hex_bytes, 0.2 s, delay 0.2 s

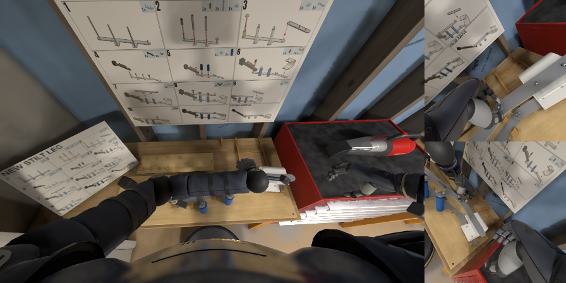R 441 486 169, -9 100 -1, -46 -3 89, 48, tips 15 15 124, 21 78 125, 3 78 125, -13 79 122, -28 81 109. L 159 618 267, 0 100 1, -6 1 -100, 16, tips 15 -30 124, 15 -78 125, 6 -44 74, -10 -40 66, -21 -39 60. Base. Camera 776, 0 80 59, 100 0 0

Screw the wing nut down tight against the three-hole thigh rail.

8008008008008008008098008008008008008008008008008008008008008008008027FC8017FC7FFA4AE977F48448177F280880E80180780F8007FA81080B80180D800800800
